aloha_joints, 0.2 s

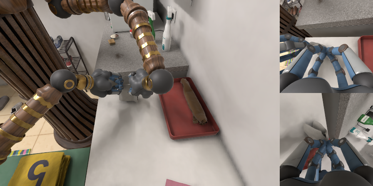R joints 65 65 -96 139 63 -54 25, 543 -17 950, 32 71 -62, 51 42 75, 1, tips 0 -13 175, 11 1 174, -1 8 173, -10 -2 173. L joints -6 100 -126 57 129 -114 -54, 624 6 948, -55 50 -66, 42 86 30, 2, tips 0 10 174, 11 2 175, 0 -11 174, -12 3 175. Torso joints 251. Base. Camera 834 -444 1419, -26 62 -74, 94 33 -5
[-0.109, 1.741, -2.190, 0.999, 2.253, -1.998, -0.950, 0.01, 0.000, 0.010, 0.174, 0.011, 0.002, 0.175, 0.000, -0.011, 0.174, -0.012, 0.003, 0.175, 1.130, 1.140, -1.671, 2.420, 1.093, -0.936, 0.437, 0.01, 0.000, -0.013, 0.175, 0.011, 0.001, 0.174, -0.001, 0.008, 0.173, -0.010, -0.002, 0.173, 0.251, 0.000, 0.000, 0.000]

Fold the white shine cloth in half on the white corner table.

[-0.117, 1.731, -2.180, 0.979, 2.245, -1.987, -0.957, 0.00, 0.000, 0.001, 0.168, -0.009, 0.000, 0.161, 0.000, 0.009, 0.161, 0.008, 0.000, 0.161, 1.140, 1.149, -1.679, 2.416, 1.094, -0.939, 0.421, 0.00, 0.000, 0.000, 0.167, -0.008, 0.000, 0.162, 0.000, -0.008, 0.162, 0.007, 0.000, 0.162, 0.251, 0.000, 0.000, 0.000]
